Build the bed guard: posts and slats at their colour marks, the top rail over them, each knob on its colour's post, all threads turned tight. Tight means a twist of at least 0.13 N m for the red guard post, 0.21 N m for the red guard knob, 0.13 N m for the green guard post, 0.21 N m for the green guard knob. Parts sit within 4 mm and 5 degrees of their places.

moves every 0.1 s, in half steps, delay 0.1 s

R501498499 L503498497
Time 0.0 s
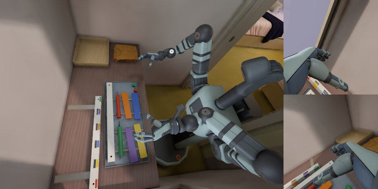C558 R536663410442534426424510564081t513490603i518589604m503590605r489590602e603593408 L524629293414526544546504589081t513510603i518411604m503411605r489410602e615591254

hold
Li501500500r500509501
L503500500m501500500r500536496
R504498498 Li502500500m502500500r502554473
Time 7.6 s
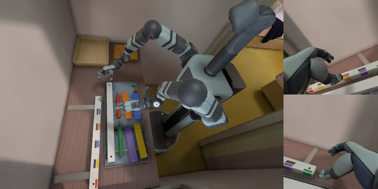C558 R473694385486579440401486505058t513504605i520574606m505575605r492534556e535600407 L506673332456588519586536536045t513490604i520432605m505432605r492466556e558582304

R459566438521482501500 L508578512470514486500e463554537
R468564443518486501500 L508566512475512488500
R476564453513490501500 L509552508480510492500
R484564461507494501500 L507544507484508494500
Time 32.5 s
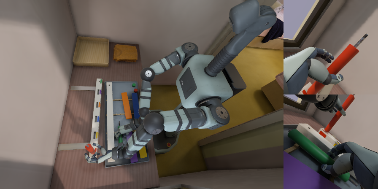C558 R509730302474592471406469487023t513522604i520558605m505557605r491534553e541654379 L469699277414499550550498586047t513491604i520432605m505432605r492466554e540633296

hold
Rt503525491r500500498e500506503 L504498501
L511496497
R503500503 L525494488
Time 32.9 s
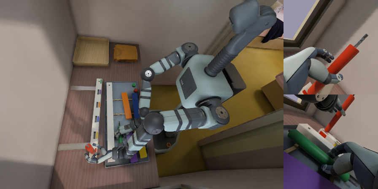C558 R509730302474592471406469487022t513522604i519557605m505557605r491534550e540655379 L470699277414499550550498586045t513490604i520432605m505432605r492467555e540633296

R503492503r500501498 L540484480499500499500
R503476503 L553466475497500492500
R503452503 L549444483492498479500
R502428504 L530428497483496462500
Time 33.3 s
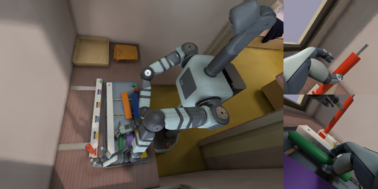C558 R509727302474592471406469487022t513522604i519557605m504557605r491535548e540654380 L478695272414504550550497587045t513490604i520432605m505432605r492467555e540629298

R495416517506498503500t502525491r500501499 L512420511477494451500e516394591
R485422543516494509500 L505420515475492447500e531388578
R473438568526490513500 L503426514477492446500e546384551
R468456582533486517500 L505434513477494446500e555388529
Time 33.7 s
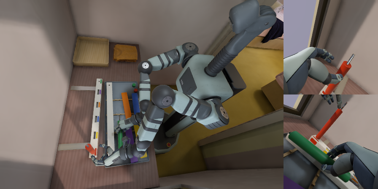C558 R507712308471593477408467482022t513522604i519557605m504557605r491536547e535648386 L481680274419541543545495589045t513490604i520432605m505432605r492467555e544607315

R464470592536486520500 L503444514477494446500e559400519
R464476595538486521500e479460555 L503454517477494446500e554420512
R463478596538486521500 L502460515475494444500e546442510
R463478596536486520500 L502470515477494443500e531464504
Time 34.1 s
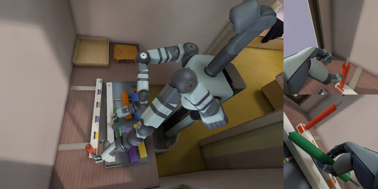C558 R499706327459591497416461463022t513522604i519557605m504557605r491536547e530640397 L482670276440575530539494592045t513490604i520432605m505432605r492467555e556586320

R463478596536486520500 L501478517477492443500e515484498
R461478595536486520500 L499486516475492444500e498500496
R463478596539486520500 L496492513477492446500e480522498
R463478596539486520500 L489494512477488446500e460546502
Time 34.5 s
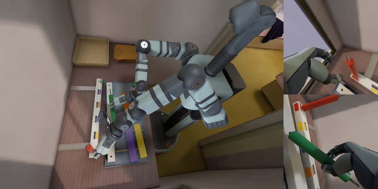C558 R490701347445582515427462444022t513522604i519557605m504557605r491536547e528629407 L482667278474596512533497594045t513490604i520432605m505432605r492467555e560581320

R465480590535486518500 L474496511483482454500e446570502
R468482582530486517500 L452496505492476473500
R472482575529488516500 L438498497497474489500
R470480579532488516500 L450516495499478499500
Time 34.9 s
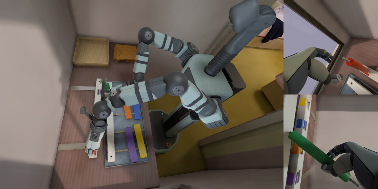C558 R482697366433569528438469428022t513522604i519557605m504557605r491536547e530612411 L475666280500600501518499598045t513490604i520432605m505432605r492467555e551593320

R468480588535486518500 L472540498500484500500
R464478595538486521500e529460415 L490552499500490500500
R463476599538486521500e526490401 L500556500499494501500
R461476598536486520500e517518417 L504550498500496503500
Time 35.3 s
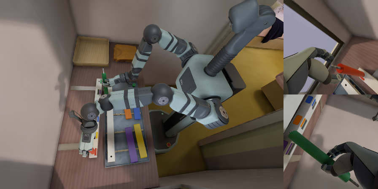C558 R474693385421550536450481416022t513522604i519557605m504557605r491536547e535601400 L469675279501600501508499600045t513490604i520432605m505432605r492467555e543610318

R461476595535486521500e501542446 L503542500500496503500
R459490585532488519500e485558478 L503524500
R455502570526490516500e476560508 L503508503
R462516544516494509500e474548531 L504498501500500500500
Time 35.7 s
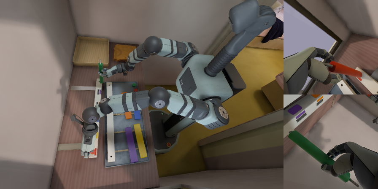C558 R465690403412530537460497408022t513522604i519557605m504557605r491536547e537607387 L469682279500600501505499600045t513490604i520432605m505432605r492467555e542615317

R474520519e480528536 L504498501
R489514503e488514525
Re493508510
Rt501524491
